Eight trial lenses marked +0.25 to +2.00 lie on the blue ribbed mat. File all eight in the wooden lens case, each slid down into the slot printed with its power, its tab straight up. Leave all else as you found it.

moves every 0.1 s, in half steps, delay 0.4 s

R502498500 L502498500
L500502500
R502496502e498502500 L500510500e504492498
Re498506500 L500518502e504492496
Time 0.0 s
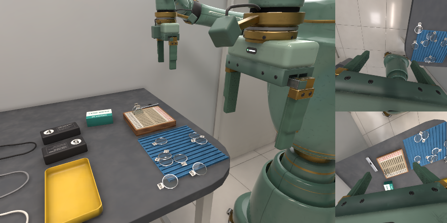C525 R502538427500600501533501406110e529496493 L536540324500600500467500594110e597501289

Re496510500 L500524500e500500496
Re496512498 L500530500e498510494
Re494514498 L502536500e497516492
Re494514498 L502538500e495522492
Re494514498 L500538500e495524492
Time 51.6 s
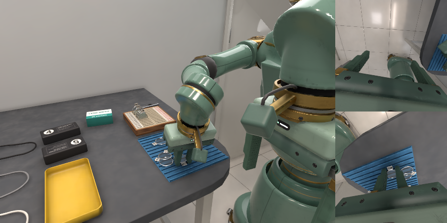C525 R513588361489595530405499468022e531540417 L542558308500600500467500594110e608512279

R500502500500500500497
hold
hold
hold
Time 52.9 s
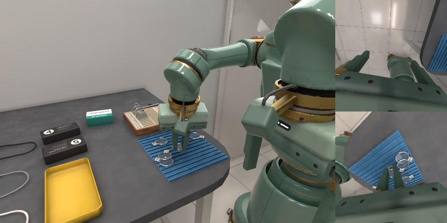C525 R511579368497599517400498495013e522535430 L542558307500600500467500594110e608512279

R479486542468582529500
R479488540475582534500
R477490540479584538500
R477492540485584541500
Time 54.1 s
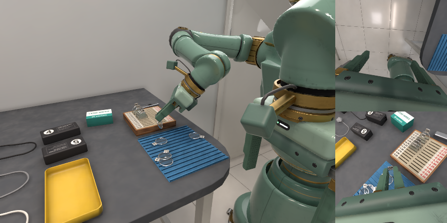C525 R495572395430570516523500597013e516519456 L542558308500600500467500594110e608512279

R472502548521552516500
R481508536511528509500
R490510521504510504500
R497508510
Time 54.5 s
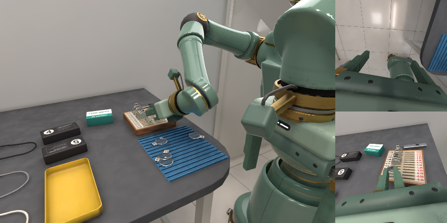C525 R487572407440542568575500566013e526509431 L542558307500600500467500594110e608512279

hold
R500500500
hold
hold
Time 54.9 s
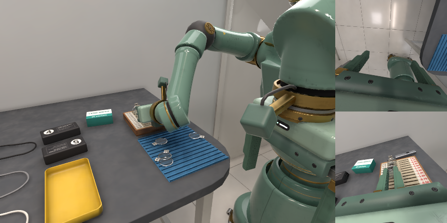C525 R483573414456530584589501546013e528515424 L542558308500600500467500594110e608512279

R502500500492500497500
R502502500485500493500
R500504502
R500508502
hold
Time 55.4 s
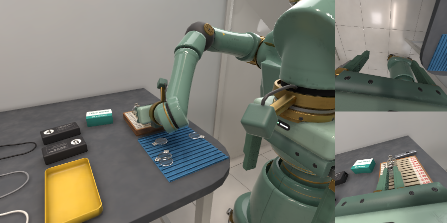C525 R482574415456530584589501546013e528515424 L542558307500600500467500594110e608512279

hold
hold
R502506502
R502514500e494516502
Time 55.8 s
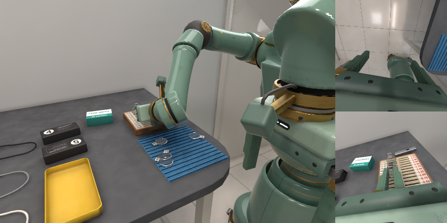C525 R482575415457537582589501546013e527515427 L542558308500600500467500594110e608512279

R500514500
R500512502
hold
hold
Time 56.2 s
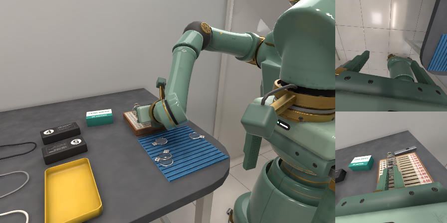C525 R482576415457537582589501546013e526515427 L542558308500600500467500594110e608512279

hold
R500500500500500498509
hold
hold
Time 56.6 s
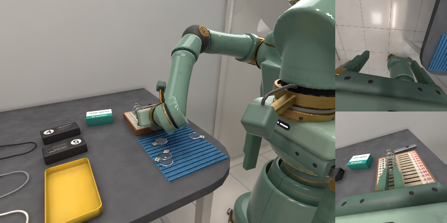C525 R482578415457537582589501546013e526518427 L542558308500600500467500594110e608512279

hold
R502498500
hold
hold
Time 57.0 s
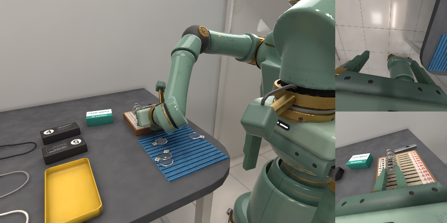C525 R482578415457537582589500546022e526518427 L542558308500600500467500594110e608512279

hold
R507486489492490497506
R512476477483478489500
R517474467470458478500
R519482460459442467500
R519486458457432459500
R519492462462432455500
R517496467470432450500e475568610
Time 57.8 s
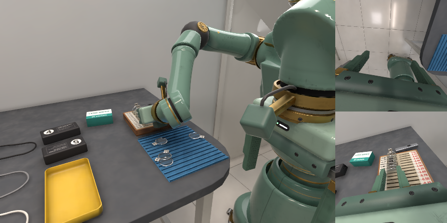C525 R483576412452543577585500553028e525514431 L542558307500600500467500594110e608512279

R514500469476430446500
R512504471483430443500
R512508469491430442500
R513510467497432442500
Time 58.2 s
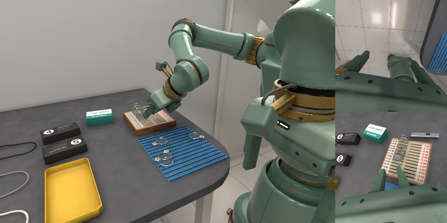C525 R488573404444575535553499585028e517515455 L542558308500600500467500594110e608512279

R513512467505432439500
R513516467513430441500
R513520465518432444500
R511526465519444456500
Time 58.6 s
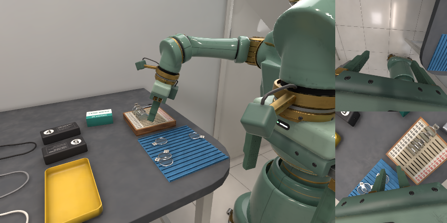C525 R491574397471596503504499600028e515528468 L542558308500600500467500594110e608512279

R510528469518458471500
R508526479511476485500
R505520488
R500512496
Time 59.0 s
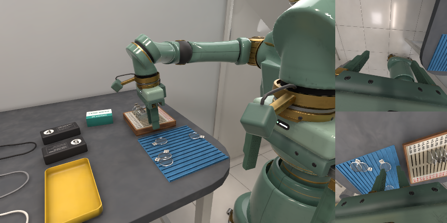C525 R493577390513599507455499589028e516532452 L542558308500600500467500594110e608512279

R500506500500500502500
hold
hold
hold
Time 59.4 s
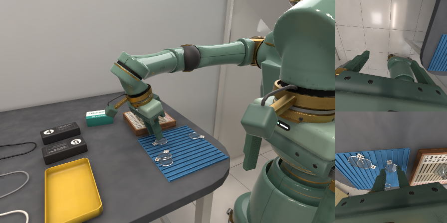C525 R495583385525595519438501579028e520534435 L542558307500600500467500594110e608512279

R502510502500500500490
R504520502
R504520502502498500500
R502514502
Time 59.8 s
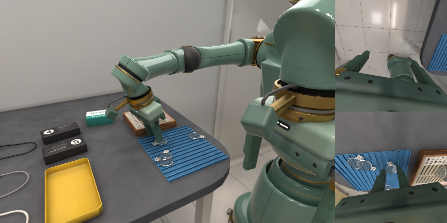C525 R495583384525595519438500578028e520534435 L542558307500600500467500594110e608512279

R500508500500500502500
R500504500
hold
hold
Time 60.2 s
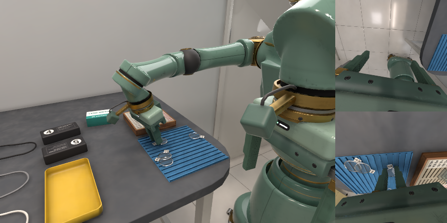C525 R495587385524595520437500578018e520536436 L542558308500600500467500594110e608512279

R500502502500500500493
hold
hold
hold
hold
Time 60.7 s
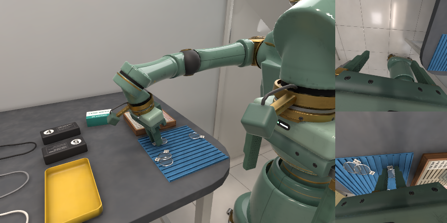C525 R495588385524595520438499578018e520537436 L542558308500600500467500594110e608512279

R502502500500500500497
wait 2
R500480506498504502500
R499458510495510508500
R496446520486532525500
R494448529477552540500
R491458533476564552500
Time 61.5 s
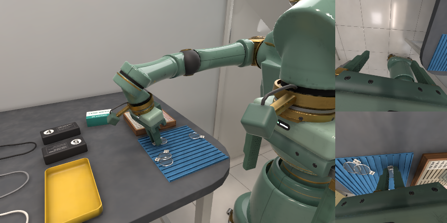C525 R495588385524595520438499578013e520537436 L542558308500600500467500594110e608512279

R490468531480568558500
R492474527489570561500
R490480529495570563500
R488486529505570562500
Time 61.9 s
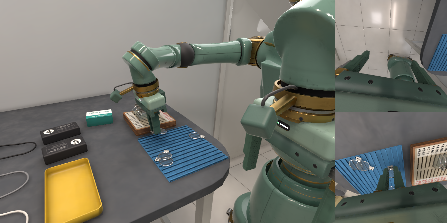C525 R494579388510599507456498590013e516533452 L542558307500600500467500594110e608512279

R488488529513570559500
R486490529523570558500
R487492533530572556500
R483496537538572553500
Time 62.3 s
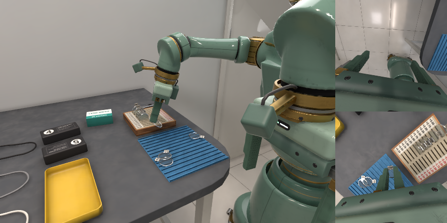C525 R492573395466594503506499600013e515526466 L542558307500600500467500594110e608512279

R483496541544572547500
R485498539543564539500
R487500535536550527500
R492506525523530516500
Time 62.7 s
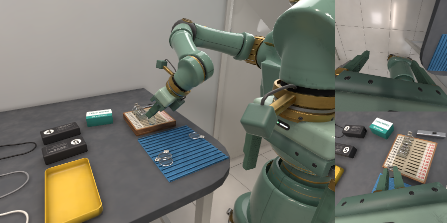C525 R488572402440570539555500584013e519512450 L542558308500600500467500594110e608512279

R495512516511514507500
R499512510
hold
hold
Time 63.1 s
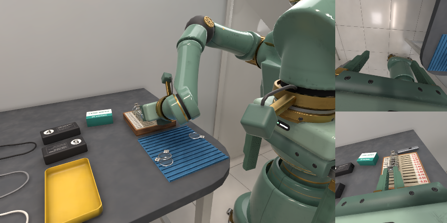C525 R484572410451535580586501552013e529512424 L542558307500600500467500594110e608512279

R502500500
hold
hold
R500500502
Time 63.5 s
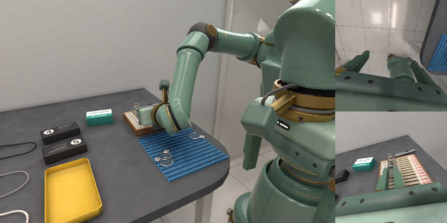C525 R484574412455530584589501546013e530515421 L542558307500600500467500594110e608512279

R500502504502500500500
R500506502
R502508500
hold
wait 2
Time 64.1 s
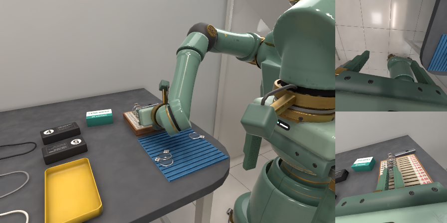C525 R483574413455529585589501546013e529516422 L542558308500600500467500594110e608512279

R500506502
R500514502
R500516500
R500512500
hold
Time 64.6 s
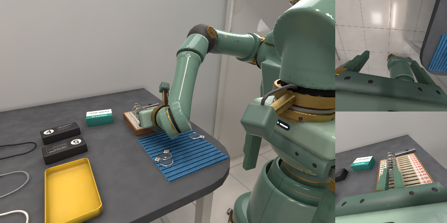C525 R484575412455529585589501546013e529517421 L542558308500600500467500594110e608512279

hold
hold
R502500500500500500509
hold
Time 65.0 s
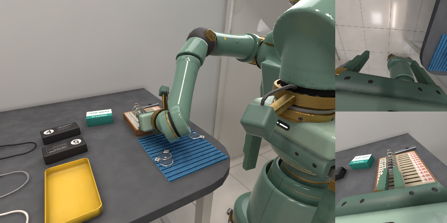C525 R483578412455529585589501546013e529519421 L542558307500600500467500594110e608512279

hold
hold
hold
hold
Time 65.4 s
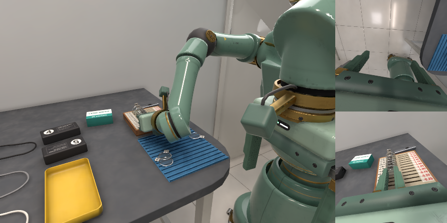C525 R483579412455529585589501546022e529519421 L542558307500600500467500594110e608512279

R509486485488506495496
R518474469473512488500
R526472448450522480500
R531480433428532474500
R533490429414536473500e469482561
R531498431410538477500e459494586
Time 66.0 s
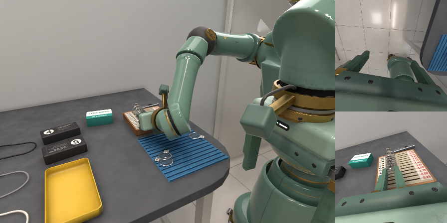C525 R485577410459536584590501544018e529518421 L542558308500600500467500594110e608512279

R529502434406538483500
R529504434405538491500
R531512433406538497500
R529516434408536503500
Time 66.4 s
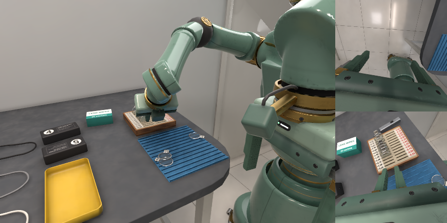C525 R491574397485579559597501522018e527512427 L542558307500600500467500594110e608512279

R527522440422530506500
R526526448440522507500
R521528464466512505500
R514524479486504501500
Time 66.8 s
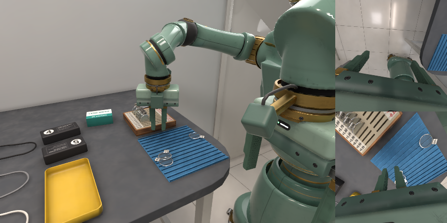C525 R497576383499600499600501494018e518513450 L542558308500600500467500594110e608512279

R507516491
hold
hold
hold
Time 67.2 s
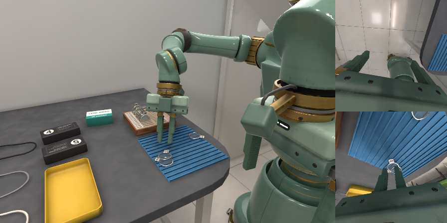C525 R502582373492593465598501480018e515522465 L542558308500600500467500594110e608512279

hold
R502514502
R502524502
R502524502
R500514500
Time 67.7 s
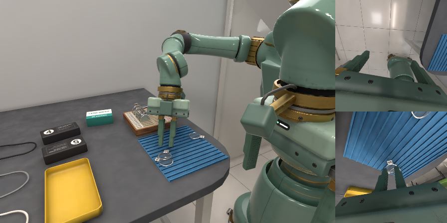C525 R502583372493593464598500480018e515524464 L542558308500600500467500594110e608512279

R500508500
R500504500
hold
hold
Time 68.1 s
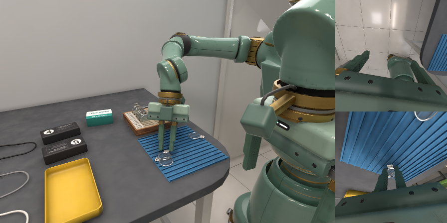C525 R502587373493593464598500480018e515526464 L542558308500600500467500594110e608512279

R502500502498498500493
hold
R502500500500500500500
R500500500
R500500500500500500497
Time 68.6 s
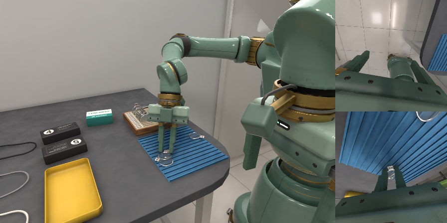C525 R502588373493593464598500480018e515527464 L542558308500600500467500594110e608512279

hold
hold
R500482506502498500500
R499466514504492502500
